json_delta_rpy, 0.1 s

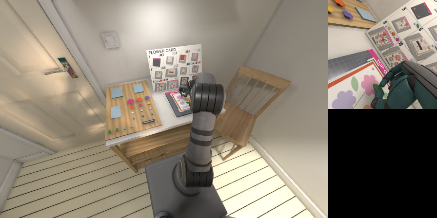R 524 -172 41, 0 0 -100, 97 26 0, 3, tips 15 27 90, 16 48 92, 5 37 56. Base. Head -18 50. Camera 13 135 579, 61 -20 -77, -31 -95 0

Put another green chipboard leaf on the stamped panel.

{"arm": {"position": {"x": 0.4, "y": -2.3, "z": -1.0}, "grip": 0.00, "index": {"index_x": -0.5, "index_y": -0.9, "index_z": -0.5}, "middle": {"middle_x": 0.0, "middle_y": 0.0, "middle_z": -1.0}}}
